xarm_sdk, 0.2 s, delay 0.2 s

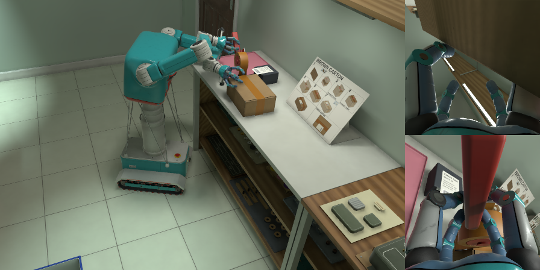R 527 89 224, 96 12 -24, 14 -99 8, 25, tips 0 -18 123, 21 0 123, 0 20 123, -21 0 122. L 556 -159 146, 85 -52 -11, 32 66 -68, 65, tips 0 40 123, 40 0 123, 0 -39 124, -40 0 123. Base. Camera 545 -1922 1112, -8 78 -61, 99 12 2
right.set_servo_cartesian([526.8, 88.9, 224.1, 162.6, -75.4, 25.1])
right.set_gripper_position(170)
right.move_thumb(0.0, -18.2, 123.0)
right.move_index(21.2, 0.0, 123.4)
right.move_middle(0.0, 20.4, 122.8)
right.move_ring(-21.0, 0.0, 122.1)
left.set_servo_cartesian([556.1, -159.3, 146.3, -99.0, 46.8, -128.4])
left.set_gripper_position(441)
left.move_thumb(0.0, 39.5, 123.5)
left.move_index(39.7, 0.0, 123.3)
left.move_middle(0.0, -39.3, 123.6)
left.move_ring(-39.5, 0.0, 123.5)
base.move(0.0, 0.0, 0.0)

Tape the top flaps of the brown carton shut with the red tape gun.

right.set_servo_cartesian([530.1, 85.3, 219.9, 152.5, -75.1, 34.5])
right.set_gripper_position(70)
right.move_thumb(2.0, 9.7, 104.1)
right.move_index(-22.3, 4.0, 86.2)
right.move_middle(6.0, -24.6, 77.8)
right.move_ring(17.0, 4.0, 92.1)
left.set_servo_cartesian([557.1, -158.6, 134.8, -98.7, 45.3, -128.0])
left.set_gripper_position(481)
left.move_thumb(0.0, 44.8, 123.1)
left.move_index(40.1, 0.0, 123.5)
left.move_middle(0.0, -39.9, 123.9)
left.move_ring(-40.2, 0.0, 123.7)
